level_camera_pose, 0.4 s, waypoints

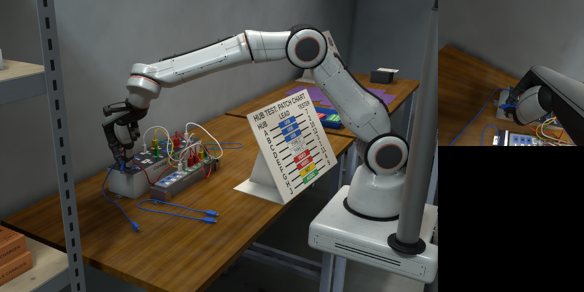R -279 548 1308, 6 100 2, -68 2 74, 0, tips 17 49 176, 24 74 177, 9 64 89, -15 60 80, -31 60 72. Base. Camera 1560, 0 36 93, 100 -1 0
R430637577506600502432502574000t500500500i500500500m500500500r500500500l500500500 B500500500

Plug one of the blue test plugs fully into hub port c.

R450612585512598514432498574000t505519494i502487495m500499501l501500500
